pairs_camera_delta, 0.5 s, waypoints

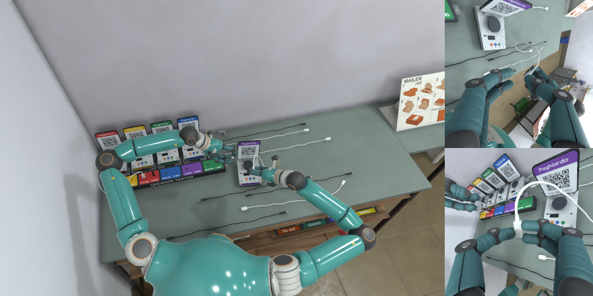R 129 97 1350, -62 -11 78, 78 5 63, 8, tips 0 -14 128, 12 12 130, -12 12 129. L 37 39 1318, 69 37 62, 72 -42 -56, 17, tips 0 18 146, 12 -17 147, -12 -17 147. Base. Camera 1388, -1 -59 -80

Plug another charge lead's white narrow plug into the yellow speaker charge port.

R: position x=+0 y=-1 z=+0 rotation rx=+33.5 ry=+6.0 rz=-42.0 grip=-8 thumb thumb_x=+0 thumb_y=+4 thumb_z=-2 index index_x=+0 index_y=-2 index_z=-1 middle middle_x=+0 middle_y=-3 middle_z=-1 | L: position x=+25 y=+21 z=-11 rotation rx=+0.2 ry=+0.1 rz=-0.1 grip=+1 thumb thumb_x=+0 thumb_y=+0 thumb_z=+0 index index_x=+0 index_y=+0 index_z=+0 middle middle_x=+0 middle_y=-1 middle_z=+0 | base forward=+0 left=+0 turn_left=+0.0
